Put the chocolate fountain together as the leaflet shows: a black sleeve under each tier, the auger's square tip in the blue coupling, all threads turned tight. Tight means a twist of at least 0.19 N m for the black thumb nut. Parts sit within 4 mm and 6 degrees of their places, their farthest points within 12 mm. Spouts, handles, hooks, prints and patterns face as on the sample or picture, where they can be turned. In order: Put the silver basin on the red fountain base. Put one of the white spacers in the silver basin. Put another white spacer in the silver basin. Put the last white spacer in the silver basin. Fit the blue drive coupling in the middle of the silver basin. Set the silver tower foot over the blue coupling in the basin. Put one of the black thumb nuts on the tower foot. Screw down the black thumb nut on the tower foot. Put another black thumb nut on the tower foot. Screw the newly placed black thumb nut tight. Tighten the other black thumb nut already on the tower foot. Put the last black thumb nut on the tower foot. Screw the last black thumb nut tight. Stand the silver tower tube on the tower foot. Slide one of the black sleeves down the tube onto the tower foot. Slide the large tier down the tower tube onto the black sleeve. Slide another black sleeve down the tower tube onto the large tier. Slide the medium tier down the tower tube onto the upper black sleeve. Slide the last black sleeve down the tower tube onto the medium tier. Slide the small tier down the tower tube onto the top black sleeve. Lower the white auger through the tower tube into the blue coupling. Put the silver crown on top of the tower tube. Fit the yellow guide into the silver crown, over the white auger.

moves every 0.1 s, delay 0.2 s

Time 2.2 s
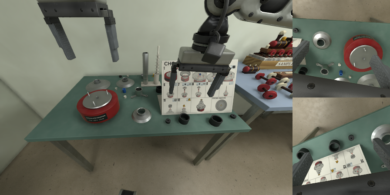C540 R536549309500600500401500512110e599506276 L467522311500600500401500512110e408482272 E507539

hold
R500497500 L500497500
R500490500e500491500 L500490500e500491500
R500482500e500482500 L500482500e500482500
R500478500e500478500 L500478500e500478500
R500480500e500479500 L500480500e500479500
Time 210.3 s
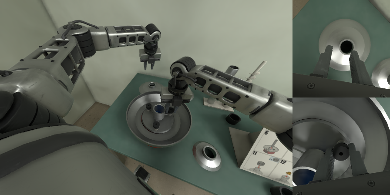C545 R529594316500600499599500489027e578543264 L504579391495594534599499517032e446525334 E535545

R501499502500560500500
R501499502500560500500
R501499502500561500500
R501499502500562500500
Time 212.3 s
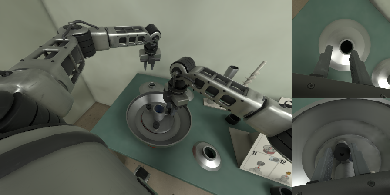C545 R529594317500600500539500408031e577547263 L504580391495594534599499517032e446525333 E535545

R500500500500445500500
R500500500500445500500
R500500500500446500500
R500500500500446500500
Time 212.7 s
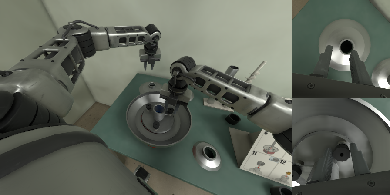C545 R529594317500600500594500465031e578544264 L504580391495594534599499517032e446525333 E535545

R500500500500445500500
R500500500500449500500
R500500500500468501500
R500500500500488501500
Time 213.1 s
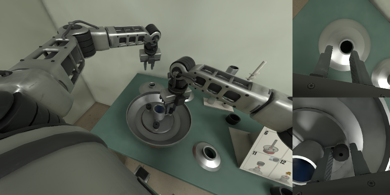C545 R529594317500600500590500543031e578542264 L504580391495594534599499517032e446525333 E535545

hold
hold
R500500500500500500469
hold
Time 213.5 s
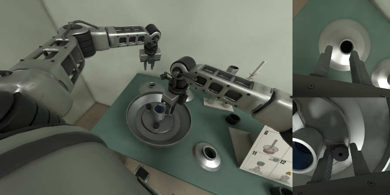C545 R529594317500600500574500567031e578541264 L504580391495594534599499517032e446525333 E535545

hold
hold
R501500501501503499500
R501500501500517499500
R501500501500530500500e499505500
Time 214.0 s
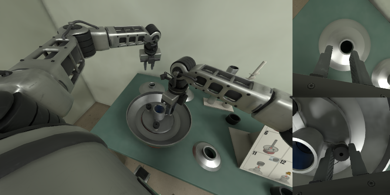C545 R529594317499600500574501567027e578541264 L504580391495594534599499517032e446525334 E535545

R500500501500524500500
hold
R501500501500503500500
hold
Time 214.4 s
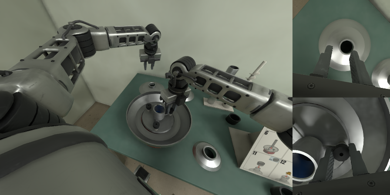C545 R529594317500600500590500544028e578542264 L504580391495594534599499517032e446525333 E535545

R501500500500505500500
R501500500500520500500
R501500500500534500500
R501500501500527500500
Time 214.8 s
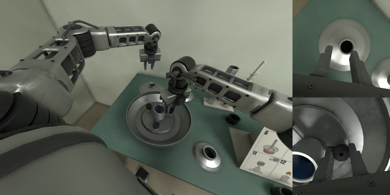C545 R529594317500600500592500539028e578542264 L504580391495594534599499517032e446525333 E535545

hold
R500500501
hold
R500500501500502500510
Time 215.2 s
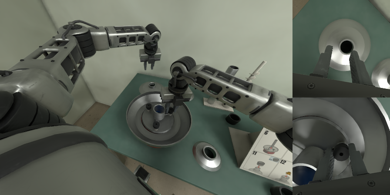C545 R529594317500600500599500511027e578543264 L504580391495594534599499517032e446525334 E535545

R500500501500502500508
R499498500
R499488500
R500476500
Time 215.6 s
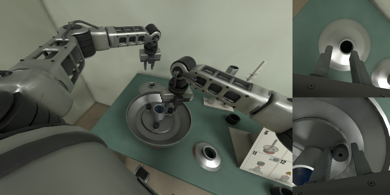C545 R529594317500600500600500509035e578543264 L504580391495594534599499517032e446525333 E535545

R502467501501500500500
R506463502502500500500
R517468506505501500500
R529475510508501500500
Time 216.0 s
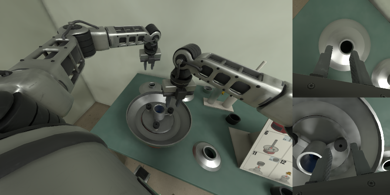C545 R530583317500600501600500509035e578538264 L504580391495594534599499517032e446525333 E535545

R543479516512502501500
R552479520515503501500
R557478521517504501500
R557477521517504501500
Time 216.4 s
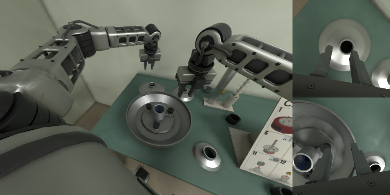C545 R544572323499599515600500506035e587533260 L504580391495594534599499517032e446525333 E535545

R558477521517504500500
R558477522517504500500
R558477522517504500500
R558477521517504499500
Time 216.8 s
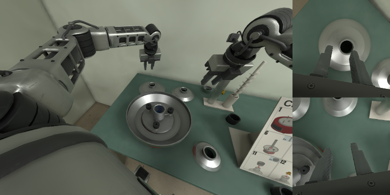C545 R569562332500592539600500500035e600531250 L504580391495594534599499517032e446525333 E535545

R557477520517504499500
R555478519516503499500
R546487519513503499500
R535497519510503499500
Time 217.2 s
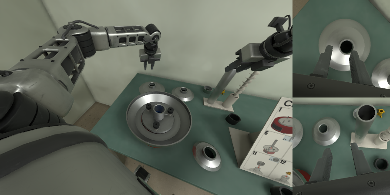C545 R594552341503579561600500495035e607531242 L504580391495594534599499517032e446525334 E535545

R520507517506501499500
R510513514503500499500
R503510508
R500504503501501500500
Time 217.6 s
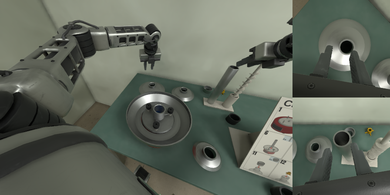C545 R607552348505571570600500493035e608533241 L504580391495594534599499517032e446525333 E535545

hold
hold
R500508506500500500521
R500516512
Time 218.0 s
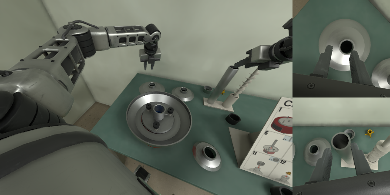C545 R607554350506570571600500492035e607534241 L504580391495594534599499517032e446525334 E535545

R500521516
R501520516
R501518513
R501514510
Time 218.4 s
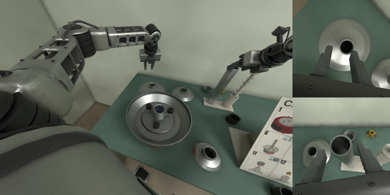C545 R607560355506571571600500492056e605536245 L504580391495594534599499517032e446525333 E535545

R500508506
hold
hold
hold
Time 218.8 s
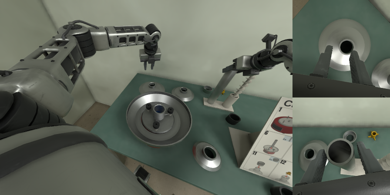C545 R607566359506571571600500492056e601538248 L504580391495594534599499517032e446525333 E535545

R500500500500500500460
R500500500500500500460
R500500500500500500460
hold
R500494500
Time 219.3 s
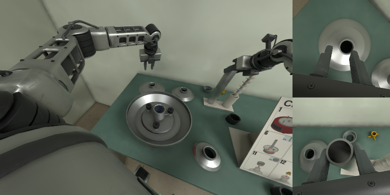C545 R608565359506570571600500492042e601538249 L504580391495594534599499517032e446525333 E535545

R500482500
R498467499500499500500
R494454498
R484453493501498500500
R472458486501495500500
